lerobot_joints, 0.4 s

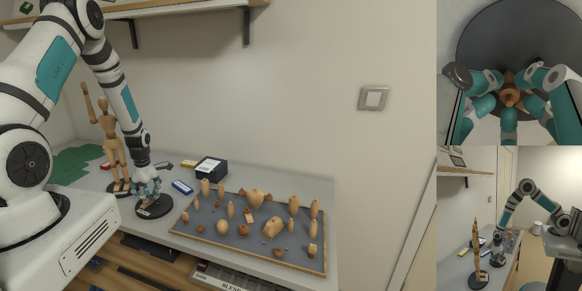R joints -10 46 113 2 19 -148, 520 85 46, 2 1 -100, -92 39 -1, 29, tips 0 -23 147, 21 -7 147, 13 18 146, -13 18 146, -21 -7 147. Torso joints 801. Camera -141 -408 600, 88 26 -41, 26 -96 -4
{"j1.pos": -10.1, "j2.pos": 46.4, "j3.pos": 113.2, "j4.pos": 1.5, "j5.pos": 19.1, "j6.pos": -148.5, "grip.pos": 18, "thumb_x.pos": 0.0, "thumb_y.pos": -22.7, "thumb_z.pos": 146.5, "index_x.pos": 21.1, "index_y.pos": -6.9, "index_z.pos": 146.7, "middle_x.pos": 13.5, "middle_y.pos": 18.1, "middle_z.pos": 146.0, "ring_x.pos": -13.4, "ring_y.pos": 17.6, "ring_z.pos": 146.4, "little_x.pos": -21.1, "little_y.pos": -7.2, "little_z.pos": 146.5, "t1.pos": 801.5}

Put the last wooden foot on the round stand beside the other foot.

{"j1.pos": -9.0, "j2.pos": 44.1, "j3.pos": 114.2, "j4.pos": 1.5, "j5.pos": 20.4, "j6.pos": -149.6, "grip.pos": 20, "thumb_x.pos": 0.0, "thumb_y.pos": -24.5, "thumb_z.pos": 146.2, "index_x.pos": 22.3, "index_y.pos": -7.0, "index_z.pos": 146.7, "middle_x.pos": 13.7, "middle_y.pos": 19.4, "middle_z.pos": 146.7, "ring_x.pos": -14.5, "ring_y.pos": 19.7, "ring_z.pos": 146.4, "little_x.pos": -22.5, "little_y.pos": -7.3, "little_z.pos": 146.6, "t1.pos": 801.5}
